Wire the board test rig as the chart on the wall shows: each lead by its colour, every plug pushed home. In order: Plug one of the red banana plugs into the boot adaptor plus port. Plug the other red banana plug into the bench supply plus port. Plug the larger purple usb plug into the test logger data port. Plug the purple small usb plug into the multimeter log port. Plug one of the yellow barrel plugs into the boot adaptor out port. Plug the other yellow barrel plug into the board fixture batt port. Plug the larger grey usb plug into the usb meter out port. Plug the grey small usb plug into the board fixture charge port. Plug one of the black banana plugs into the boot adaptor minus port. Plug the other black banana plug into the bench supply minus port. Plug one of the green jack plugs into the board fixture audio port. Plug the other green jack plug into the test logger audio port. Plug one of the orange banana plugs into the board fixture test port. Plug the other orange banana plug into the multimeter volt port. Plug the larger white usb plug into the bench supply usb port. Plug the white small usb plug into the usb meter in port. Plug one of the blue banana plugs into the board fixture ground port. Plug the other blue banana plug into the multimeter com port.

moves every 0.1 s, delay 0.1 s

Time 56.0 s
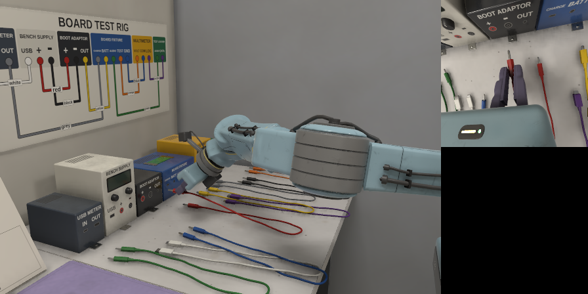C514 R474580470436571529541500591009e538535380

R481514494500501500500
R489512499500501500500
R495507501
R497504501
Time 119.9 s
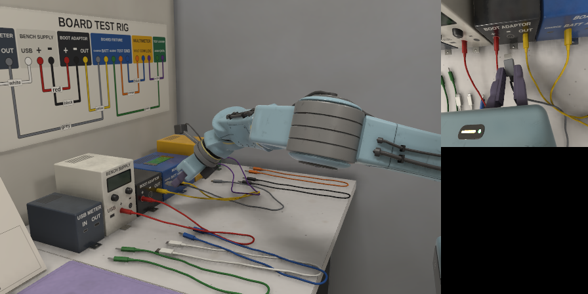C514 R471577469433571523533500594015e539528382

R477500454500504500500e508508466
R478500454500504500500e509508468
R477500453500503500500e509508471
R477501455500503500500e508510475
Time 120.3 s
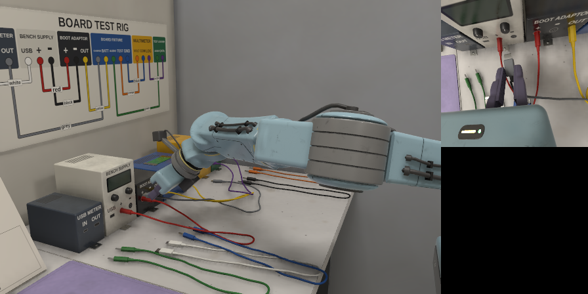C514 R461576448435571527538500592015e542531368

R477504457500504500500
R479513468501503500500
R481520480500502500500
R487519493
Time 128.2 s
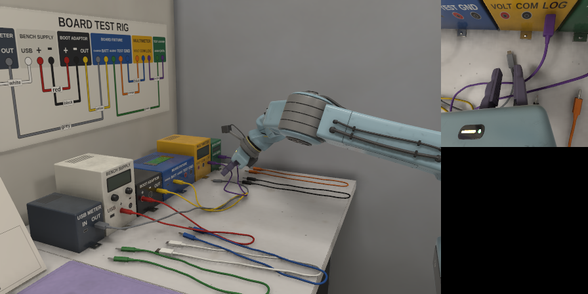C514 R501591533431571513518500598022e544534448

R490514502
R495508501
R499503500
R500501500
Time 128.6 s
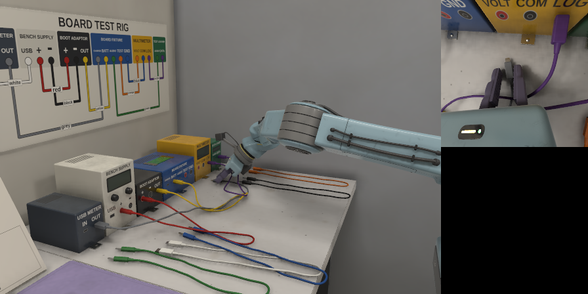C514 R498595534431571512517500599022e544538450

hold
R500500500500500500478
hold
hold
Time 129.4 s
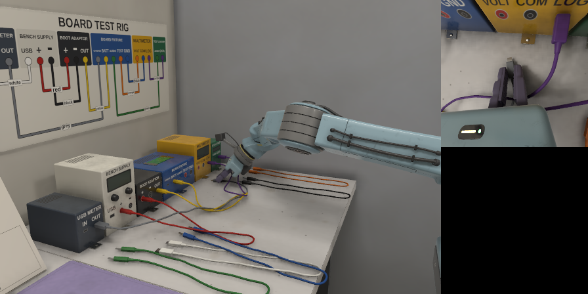C514 R498595534431571512517500599011e544538450

hold
R508497499
R517493497
R523484496
R523477494e500481492
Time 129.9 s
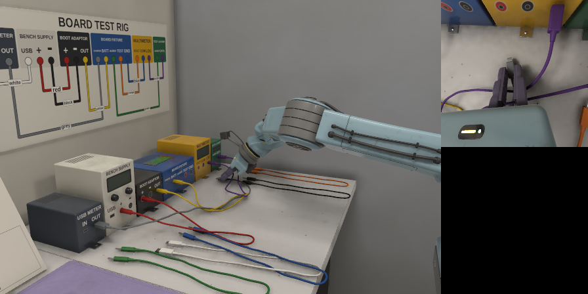C514 R503593533430571512517500599011e544535449

R511470490500503500500e498478485
R496469484500505500500e495478475
R484478474500506500500e491485467
R477490467500506500500e488494459
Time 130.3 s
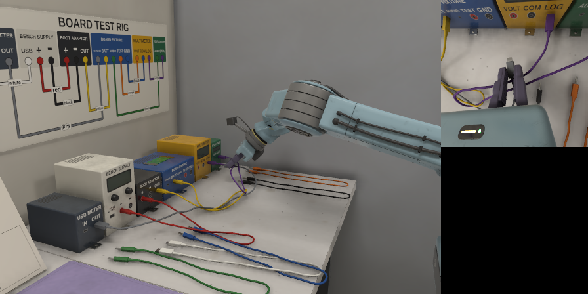C514 R506581528431571515522500598011e544526442

R475498463500506500500e487501456
R475499463500506500500
R475500462500506500500
R475500463500506500500
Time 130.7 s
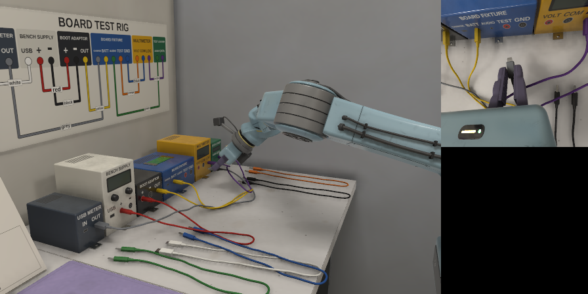C514 R493579510433571522531500595011e538525420

R475500463500506500500
R475501464500505500500e496508461
R476507471500505500500
R477512479500505500500
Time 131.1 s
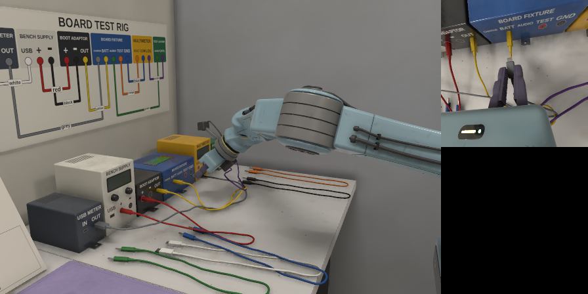C514 R484580496435571527538500592011e536526407

R483513489500504500500
R489511497500503500500
R494508500
R497504501
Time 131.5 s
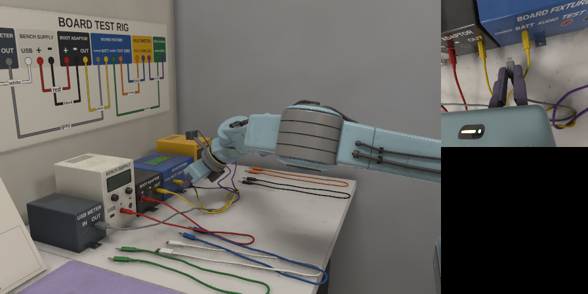C514 R477585492437571531543500590011e535532401

R499501500
R500501500
hold
hold
hold
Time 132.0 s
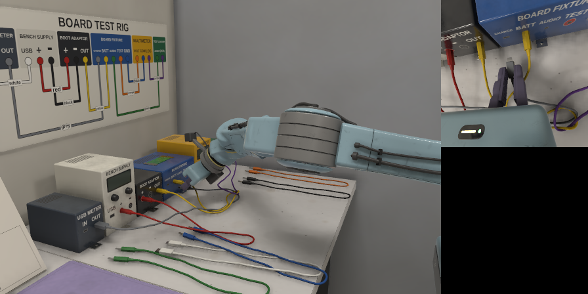C514 R477586492436571530543500590011e535533401

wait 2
R493500504
R486500507
R484500508
R486500507
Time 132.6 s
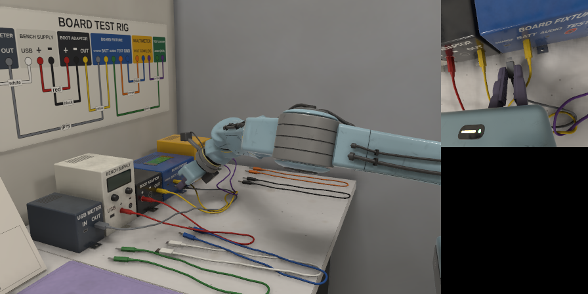C514 R472586495437571530543500590011e534534405

R490500505
R494500503
R496499501
R497500500
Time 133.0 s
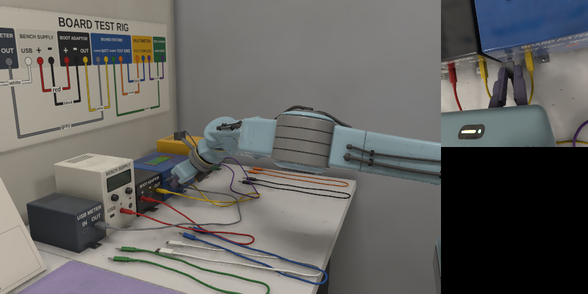C514 R469586496437571530543500590011e534535407

R497500501
R495500502
R492500504
R490500505
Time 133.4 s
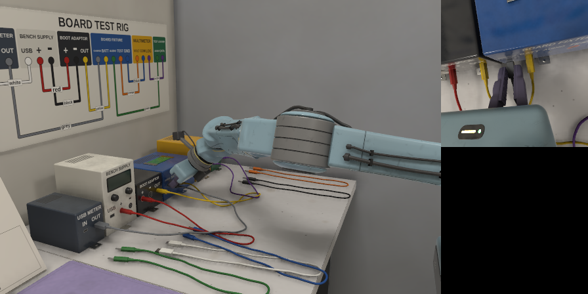C514 R468586497437572530543500590011e534535409

R491500504
hold
hold
R499501501500500500500
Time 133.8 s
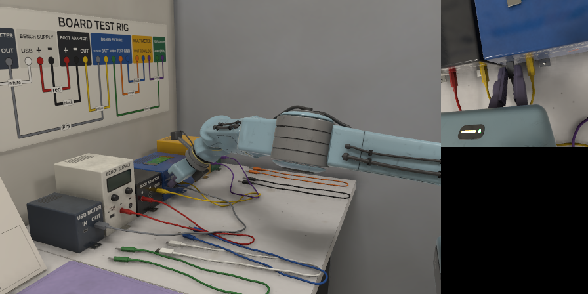C514 R468586497437572530543500590011e534535409

hold
hold
hold
R500500500
hold
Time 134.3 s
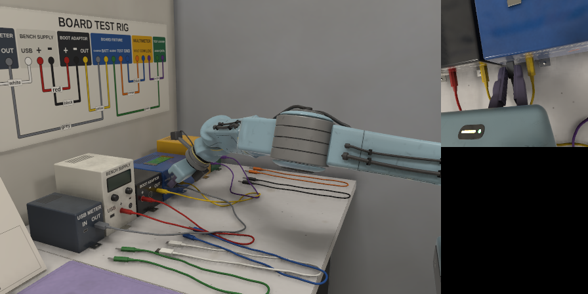C514 R468586497437572530543500590011e534535409

hold
hold
R500500500500500500510
R500500500500500500507
hold
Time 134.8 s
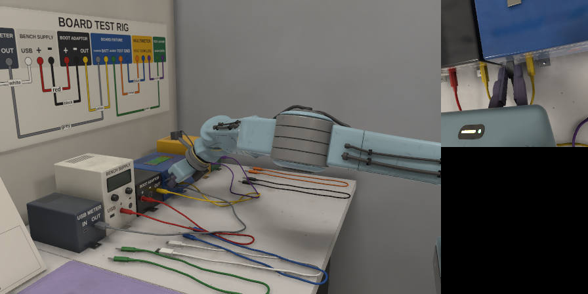C514 R468586497437572530543500590018e534535409

hold
R500499500
R503494499500500501500
R509487499501501502500
R519482498
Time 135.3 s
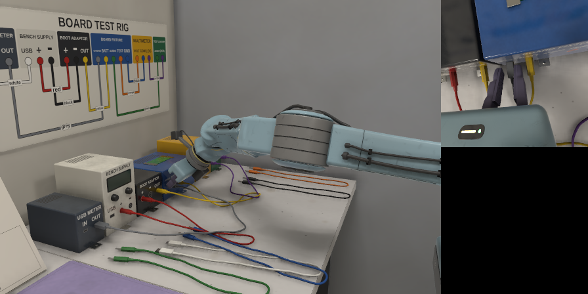C514 R469584497437571530543500590019e535533408

R529482500500500500503
R539488508
R545495516e504486505
R547500520e503490511
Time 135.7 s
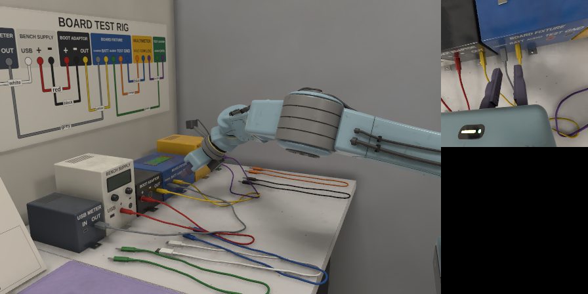C514 R483578499436571531543500590022e537525406

R547501520e503490515
R547502521
R547502521500501500500
R547501521
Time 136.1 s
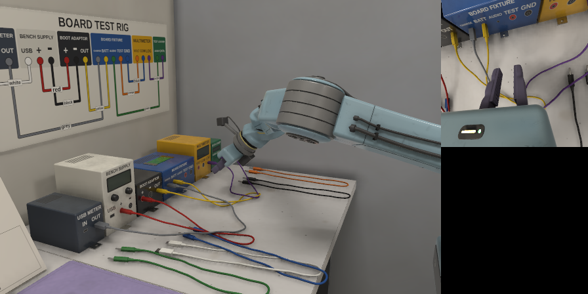C514 R503578507436571531544500590022e538520414

R546501521
R547501522e507494528
R545502520
R538503518
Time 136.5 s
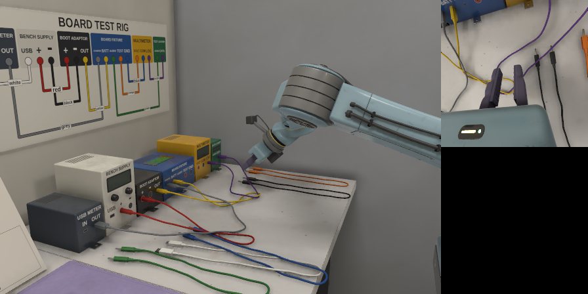C514 R521578515436571531544500590022e541517423

R527505515
R513507511
R503506507
hold
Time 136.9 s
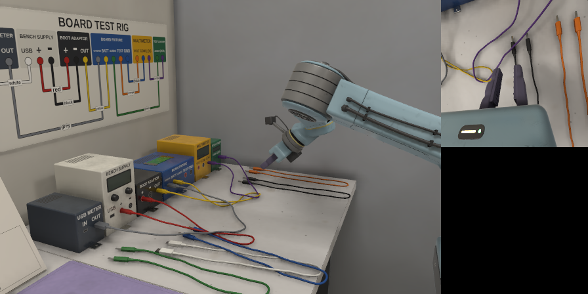C514 R533580522436571531544500590022e543517432

R499501500
hold
hold
hold
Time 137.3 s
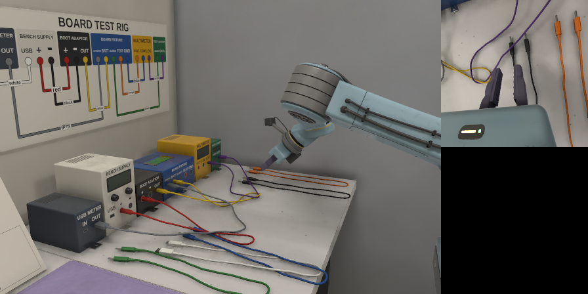C514 R533581522437571531544500590022e543517433

R497507502500501500497
R494515503
R492519504500501500500
R492518503
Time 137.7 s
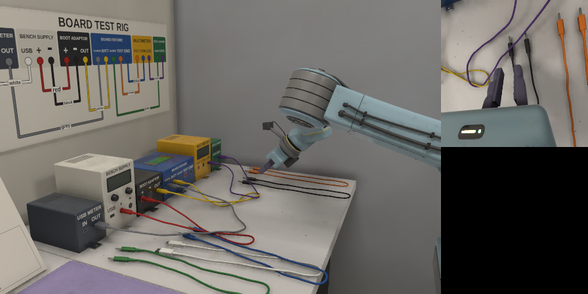C514 R531585523437571532545500589019e543520433

R492517504e495517502
R492517504500501500500
R493514504
R494512503
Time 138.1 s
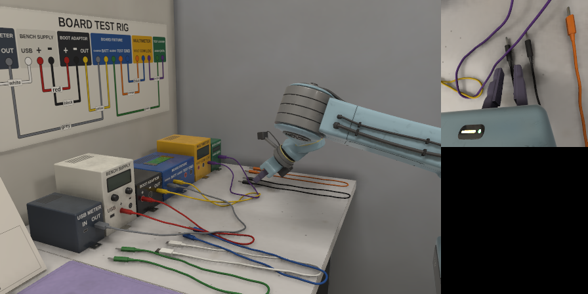C514 R528593525437571532546500589019e541527435

R493506504
R490502505
R490500505
R490500505
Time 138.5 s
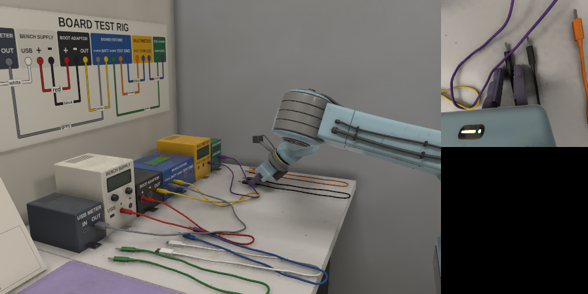C514 R524595527437571532546500589019e540530436

hold
hold
R500500500
R499500500500500500481
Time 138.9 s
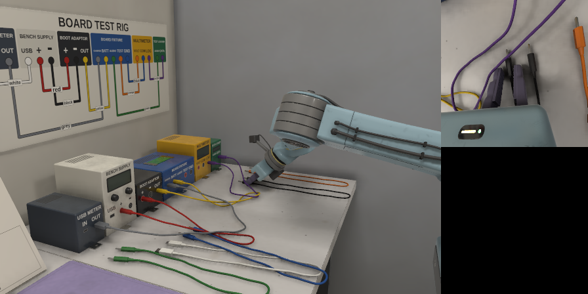C514 R522595528437571533546500589019e540530436

R500500500
hold
hold
hold
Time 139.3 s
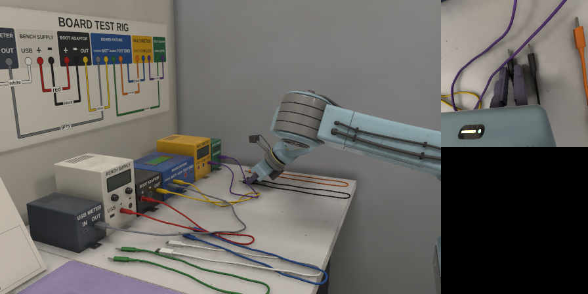C514 R522595528437571533546500589010e540530436

hold
hold
hold
R507498496
R516496492
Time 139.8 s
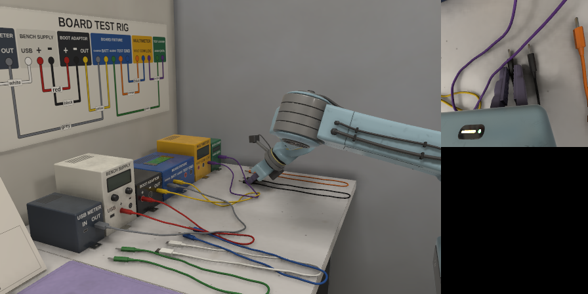C514 R522595528437571533546500589009e540530436

R523489488
R525481485e503481492
R513469485e503477486
R495464484
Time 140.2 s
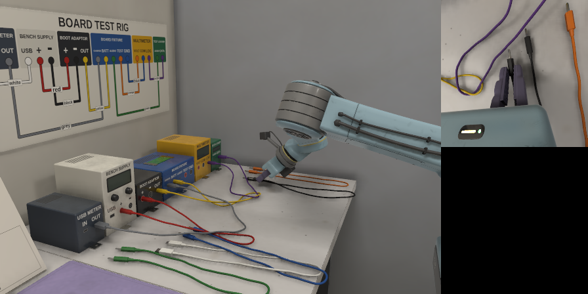C514 R531590523437570533546500589009e541524434

R476475478500499499500
R464489471
R459497468e492504460
R459499466e493507460
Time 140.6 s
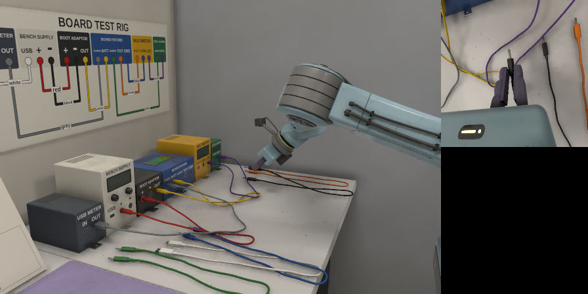C514 R521580512437571532545500589009e540518417

R458500466e495507462
R459500467500499501500e497507465
R460500467e498507467
R459500467500499500500e499508468
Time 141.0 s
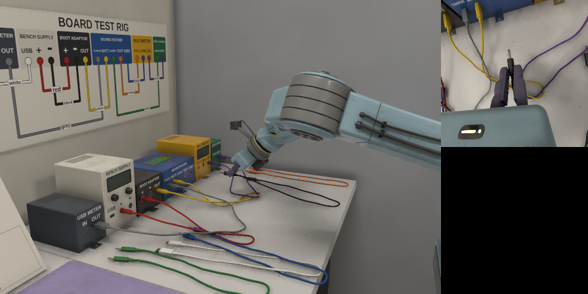C514 R503580497437571531545500589009e538521401

R458500466
R460501467
R460500467
R460501469500499500500
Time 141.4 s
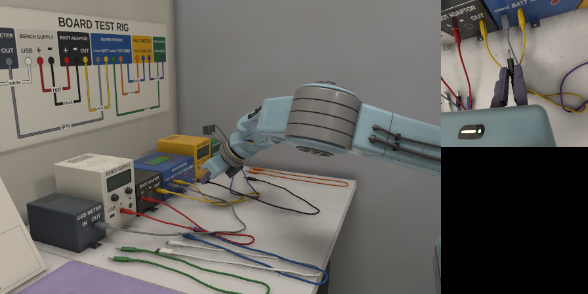C514 R485580483437571531544500590009e538524389

R465507477e498515487
R471512485
R481513494
R489511499
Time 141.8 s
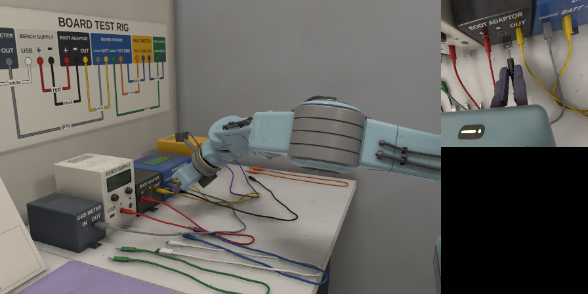C514 R471583474437571531544500590009e537530386

R495507501
R498504501
hold
hold
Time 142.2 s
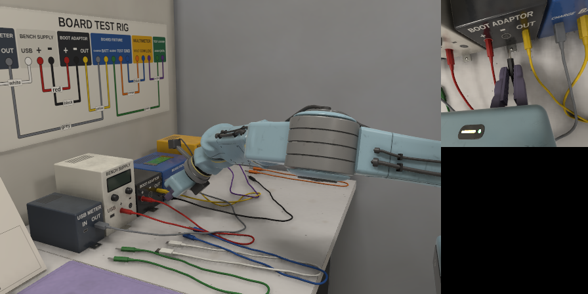C514 R469586474437571531544500590009e536532387

hold
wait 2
R495500502500499500500
R491500504
R491501504
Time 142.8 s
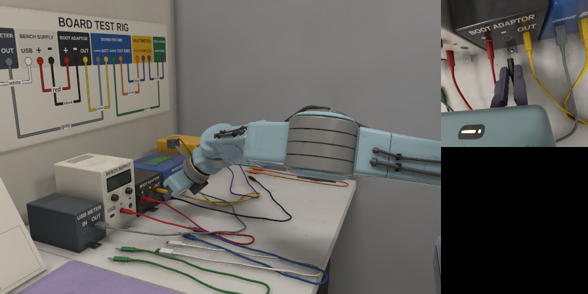C514 R467586475436571530543500590009e536532388

R493500503
R493500503
R493500504
R492500504
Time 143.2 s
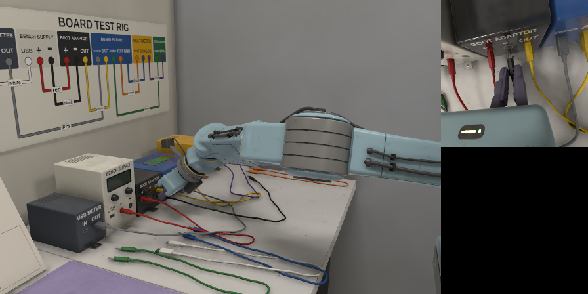C514 R464586476436571530543500590009e536533391

R492500504
R491500504
R490500505
R491500505
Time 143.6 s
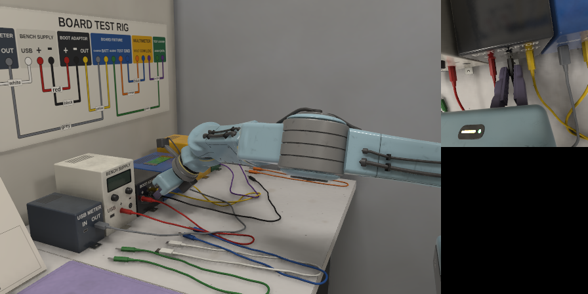C514 R461586478437572530542500591009e535534394

R490500505
hold
hold
R499501500500500500500
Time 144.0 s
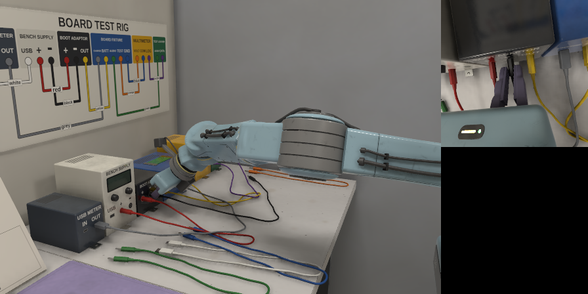C514 R460586478437572529542500591009e535534396

hold
hold
R499501501
R500500500
hold
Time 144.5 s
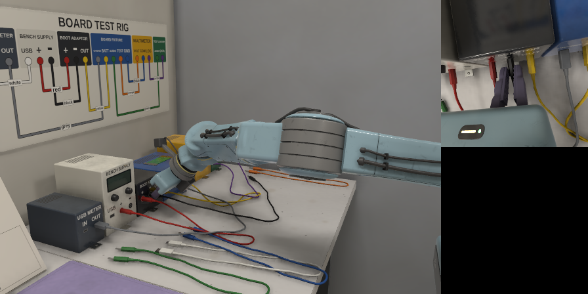C514 R460586478437572529542500591009e535534396

hold
hold
R500500500500500500510
R500500500500500500508
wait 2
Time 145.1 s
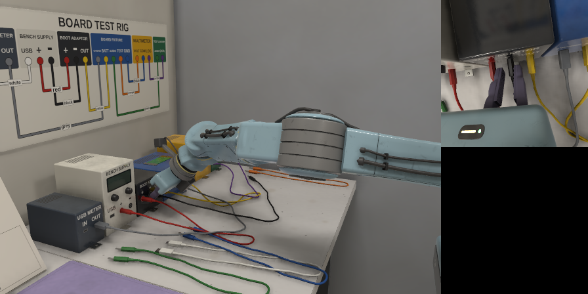C514 R460586478437572529542500591018e535534396

hold
R501497499500500501500
R505491499500500502500
R514484499
R524480501500500500503
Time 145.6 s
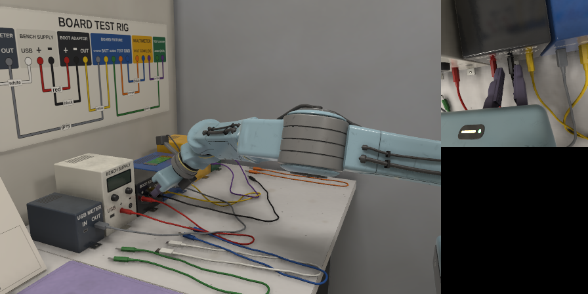C514 R461584478436571529542501591017e535533395

R532484508
R539491520
R542497529500501500500e501491512
R543500531
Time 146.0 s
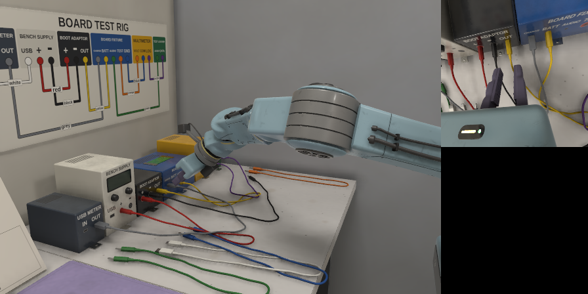C514 R476578484436571530542500591020e537524393

R542501531
R542500532
R542501532
R541502531e502495528
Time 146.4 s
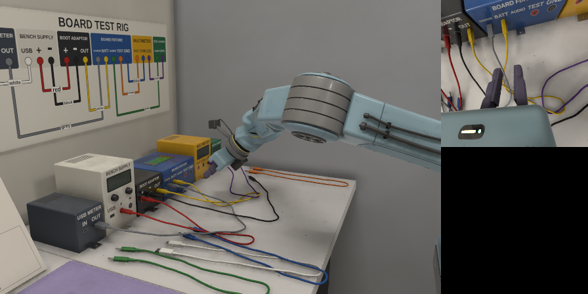C514 R495578497436571530543500590020e538520402

R542501531
R542501531500501500500
R541500531
R541501531e507496535
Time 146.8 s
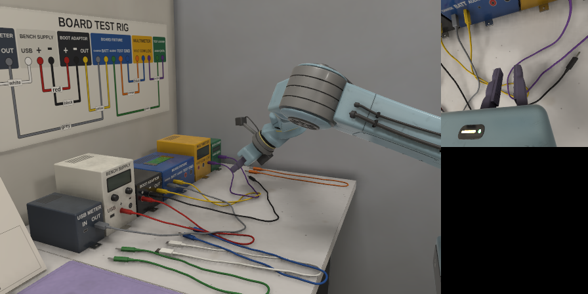C514 R515578512436571531544500590020e540516420

R542501532e508498537
R543501531e510498538
R537501528
R528504525
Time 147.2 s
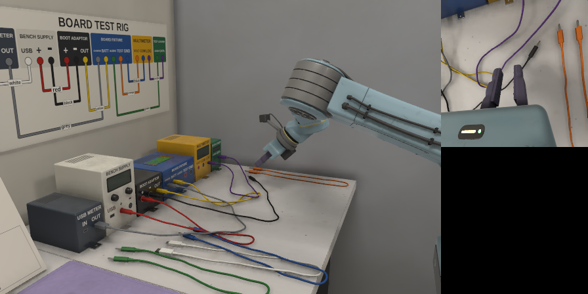C514 R531578524436571531544500590020e543515432

R516506519
R505506511
R500504504
R499502501
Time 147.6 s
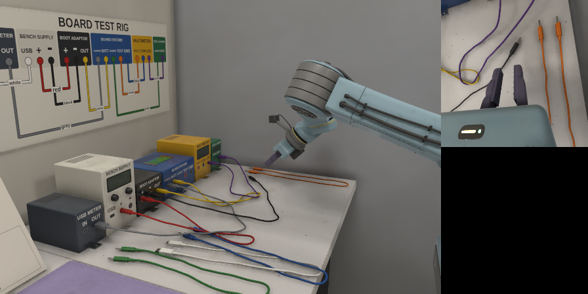C514 R537581531436571530544500590020e547517442

hold
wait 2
R499500498500505500500
R497500497500510500500
R496500496501513500500
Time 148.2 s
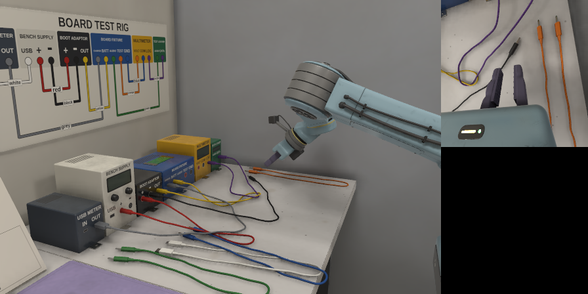C514 R537581530438571534548501588020e545517439

R497500496501515500500
R497500496500516500500
R497500496500517500500e490510475
R497500497500518500500e490512474
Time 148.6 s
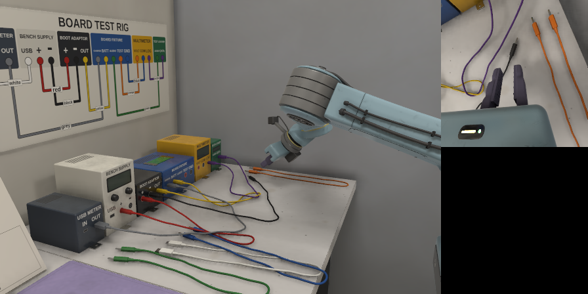C514 R535581529447571547567500575020e541520429

R497500496500518500500
R497500496500517500500
R497500496500517500500
R496500496500516499500
